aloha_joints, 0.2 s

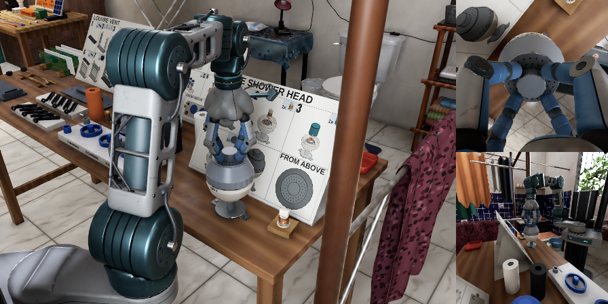R joints 84 -73 12 92 0 76 -161, 444 -239 958, 0 0 -100, -86 51 0, 43, tips 0 -31 158, 30 0 158, 0 31 158, -32 0 158. Torso joints 494. Base. Camera -383 -409 1446, 84 18 -51, 20 -98 -2
[1.470, -1.275, 0.208, 1.610, 0.007, 1.327, -2.805, 0.27, 0.000, -0.031, 0.158, 0.030, 0.000, 0.158, 0.000, 0.031, 0.158, -0.032, 0.000, 0.158, 0.494, 0.000, 0.000, 0.000]

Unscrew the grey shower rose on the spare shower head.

[1.435, -1.233, 0.187, 1.638, 0.000, 1.320, -2.324, 0.35, 0.000, -0.039, 0.157, 0.038, 0.000, 0.157, 0.000, 0.038, 0.157, -0.037, 0.000, 0.158, 0.494, 0.000, 0.000, 0.000]
